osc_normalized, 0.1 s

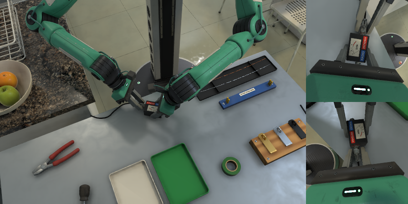R 489 -280 906, 40 48 -78, 87 -47 15, 24. L 527 -226 900, -24 -44 -86, -88 48 0, 49. Camera 1005 -329 1740, -52 10 -85, 26 96 -4

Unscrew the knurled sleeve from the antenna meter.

[0.011, -0.006, -0.004, 0.151, 0.280, 0.010, 0.57, 0.000, 0.001, 0.000, 0.000, 0.000, 0.000, 0.28]
